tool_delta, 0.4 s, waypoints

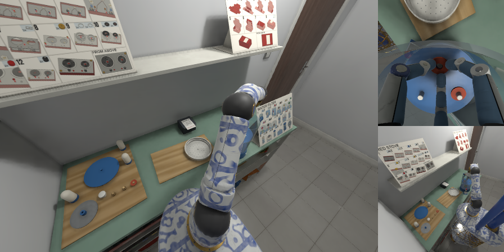R 275 556 569, -29 96 1, 49 14 86, 21, tips 0 -19 146, 15 9 145, -16 10 145. Base. Camera 1622, 0 69 73, 100 0 0

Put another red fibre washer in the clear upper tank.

R498502510499500499486t500502499i496498498m503498498 B500499500
